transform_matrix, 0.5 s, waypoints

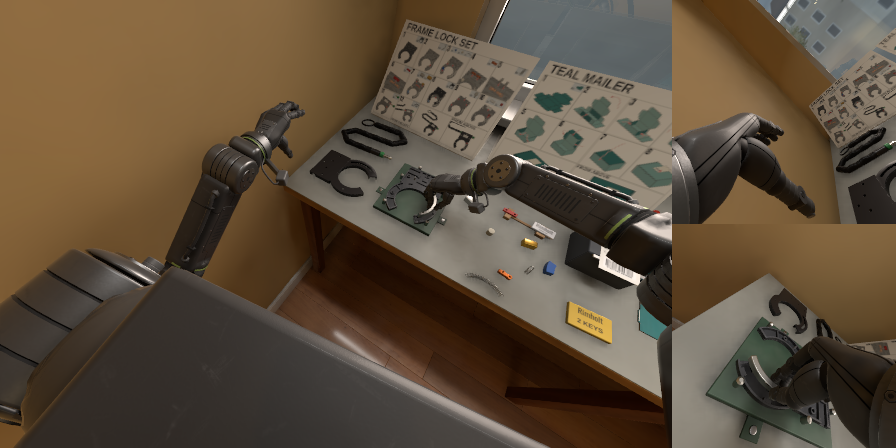R 593 -49 831, -1 1 -100, 33 94 1, 5, tips 13 27 105, 21 43 106, 6 46 105, -9 36 47, -18 35 42. L 521 312 997, 70 0 -71, -71 -1 -70, 81, tips 13 10 103, 18 -89 104, 3 -90 105, -11 -90 102, -24 -88 86. Base. Camera 117 29 1365, 49 22 -84, 40 -91 0
right matrix: -0.943 0.333 -0.008 0.593 0.333 0.943 0.013 -0.049 0.012 0.009 -1.000 0.831; gripper: 0.005; thumb: 0.013 0.027 0.105; index: 0.021 0.043 0.106; middle: 0.006 0.046 0.105; ring: -0.009 0.036 0.047; little: -0.018 0.035 0.042
left matrix: 0.005 -0.711 0.703 0.521 -1.000 -0.007 0.000 0.312 0.005 -0.703 -0.711 0.997; gripper: 0.081; thumb: 0.013 0.010 0.103; index: 0.018 -0.089 0.104; middle: 0.003 -0.090 0.105; ring: -0.011 -0.090 0.102; little: -0.024 -0.088 0.086
base: 0.000 0.000 0.000

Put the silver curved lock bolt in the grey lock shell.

right matrix: -0.930 0.369 -0.014 0.593 0.368 0.929 0.024 -0.050 0.022 0.017 -1.000 0.823; gripper: 0.000; thumb: 0.017 0.047 0.098; index: 0.018 0.036 0.103; middle: 0.005 0.040 0.102
left matrix: 0.005 -0.710 0.704 0.521 -1.000 -0.007 0.000 0.312 0.005 -0.704 -0.710 0.997
